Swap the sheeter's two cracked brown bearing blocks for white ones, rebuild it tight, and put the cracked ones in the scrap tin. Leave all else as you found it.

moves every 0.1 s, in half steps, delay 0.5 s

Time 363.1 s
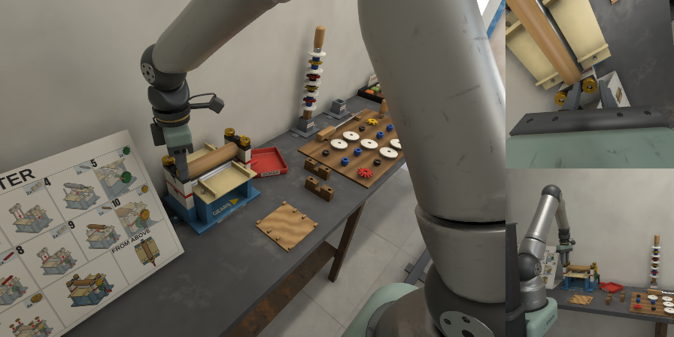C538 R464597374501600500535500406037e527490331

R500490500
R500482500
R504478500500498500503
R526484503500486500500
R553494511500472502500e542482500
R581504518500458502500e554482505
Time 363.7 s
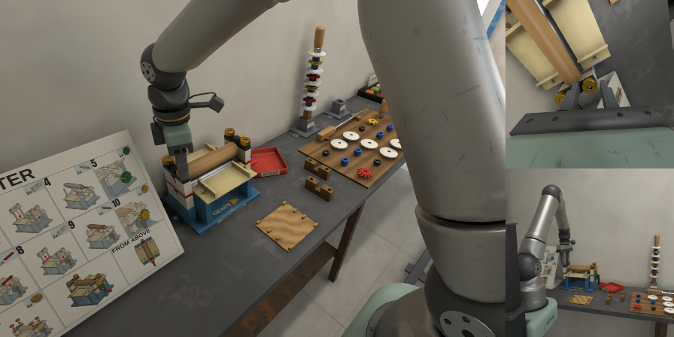C538 R464596374501600500535499406037e527490331

R599514525500448500500e558484505
R606522532500444500500e556488509
R610526538500444500500e555494513
R610528542500446500500e553500519
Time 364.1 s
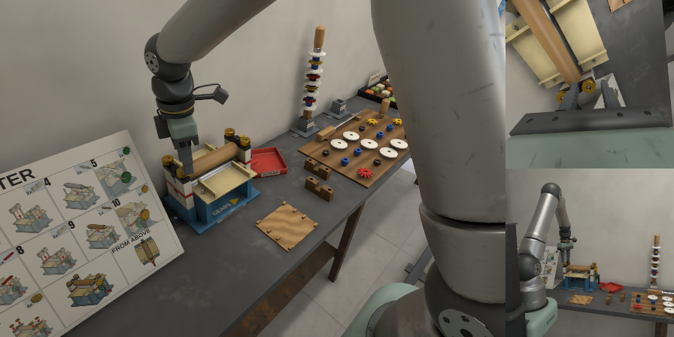C538 R470593376500600500545500411040e533487330

R608530546500446500500e553504523
R607534550500444498500e552510531
R603536554500444498500
R601536558500444500500
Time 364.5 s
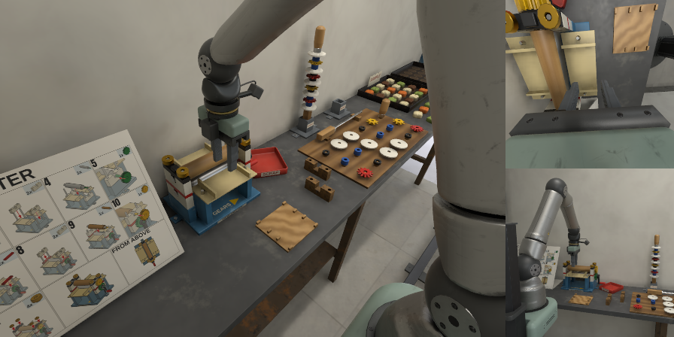C538 R490596382500600500574500433040e542485331

R599536561500444500500
R595538565500444500500
R590540569500444500500
R584540571500444500500e563550550
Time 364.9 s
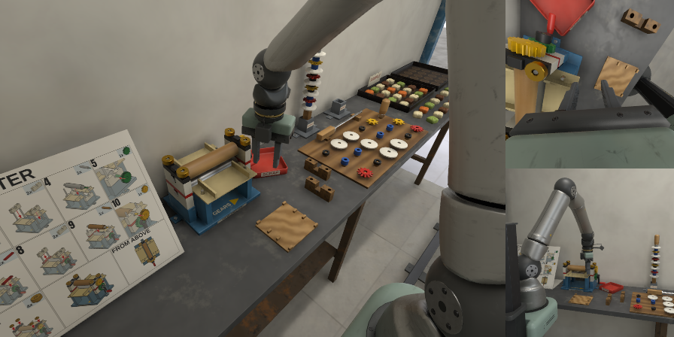C538 R514603393500600500595500469040e554486337

R576540570500446500500e561556547
R563538562502446500500e550552541
R545532551502446500500e540546532
R528526536502454498500e529536524
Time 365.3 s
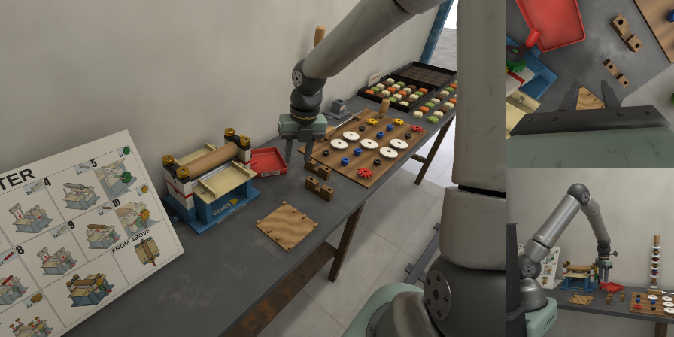C538 R538613409500600500598500517040e570495349

R517522521500466498500e517526517
R506510508500480500500
R500502502
hold
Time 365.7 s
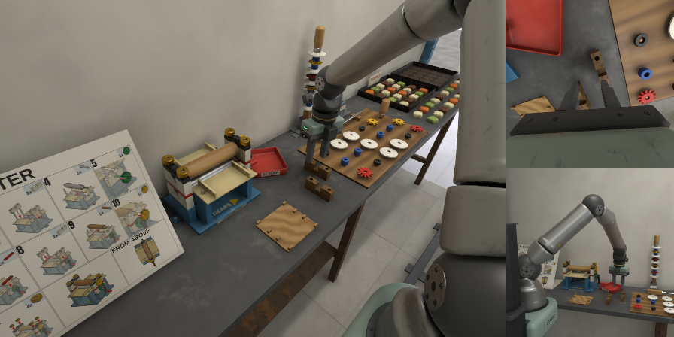C538 R551620422499600500585501552040e580504357

R500500500
R500502500
R500508500
R500518500
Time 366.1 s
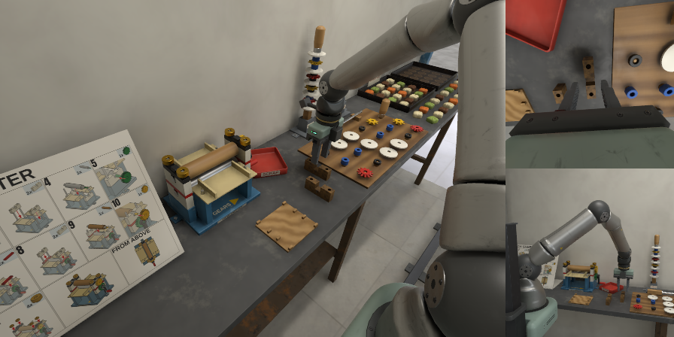C538 R554624426500600500572500570040e585510361

R500532500
R500542500
R500538500
R502528500
R500518500
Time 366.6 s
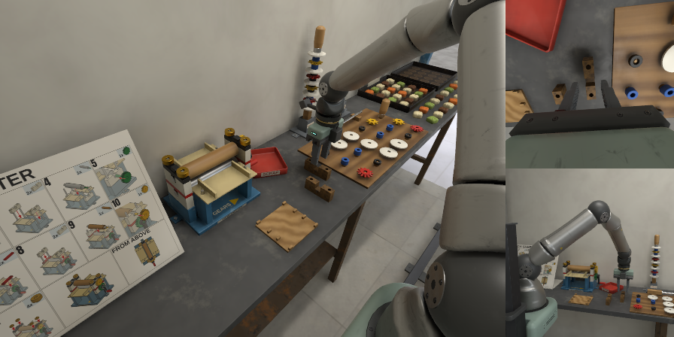C538 R555625426500600500572500570040e584510361

R500510500
hold
hold
R500500500500498500460
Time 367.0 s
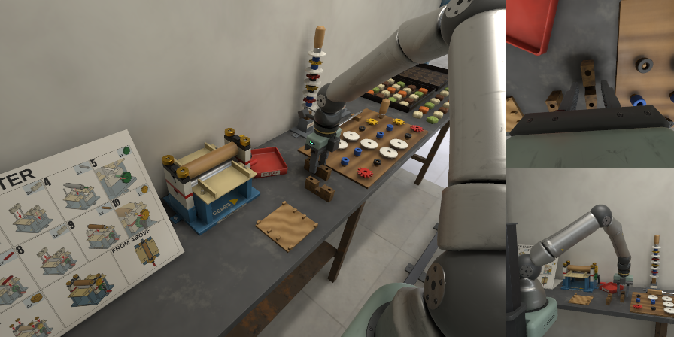C538 R555633426500600500572500569040e584515365

hold
hold
hold
hold
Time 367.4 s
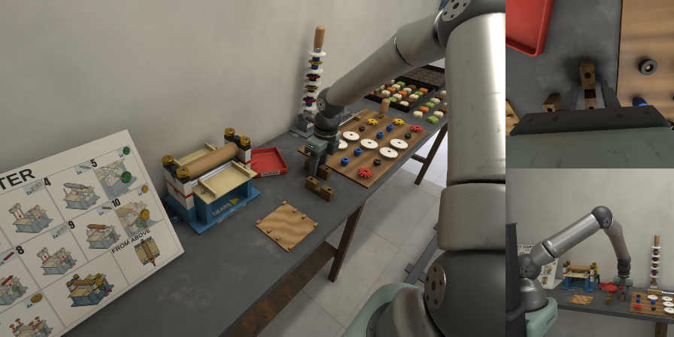C538 R555635426500600500572500569040e584516366

hold
R500490500
R496480500500502500500
R480472505500510500500
R459468512500518500500
R435468518500524500500
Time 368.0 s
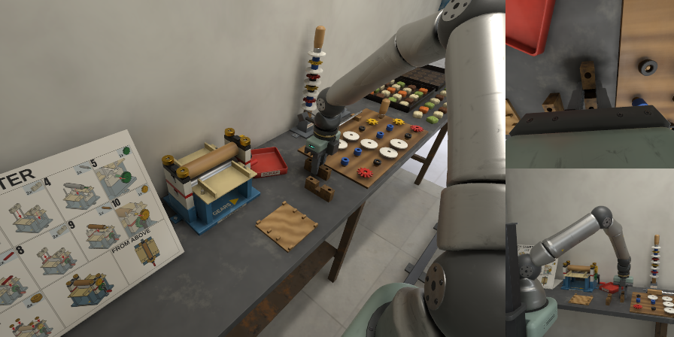C538 R555635426500600500571500570020e584516366

R416472525500530500500
R402474531500532500500e437512517
R394476530500532500500e433518518
R394480528500532500500e429522516
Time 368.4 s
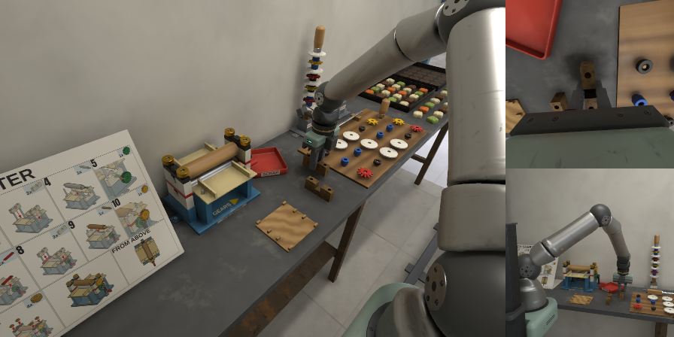C538 R551631427500600500575500566020e582514365

R402484529502530500500e433526516
R419488524502526500500
R439490519500520500500
R467506510500512500500
